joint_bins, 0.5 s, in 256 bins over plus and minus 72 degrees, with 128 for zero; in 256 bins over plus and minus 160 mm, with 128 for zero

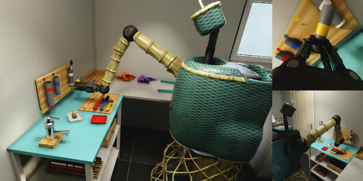R joints 123 20 1 106 -14 72 58, 916 -368 167, 100 -5 0, -2 -42 -91, 30. Torso joints 622. Base. Camera 380 900 731, 3 -91 -40, -100 -7 7

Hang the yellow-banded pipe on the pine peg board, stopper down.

121 95 102 117 145 129 71 0 129 128 128 128
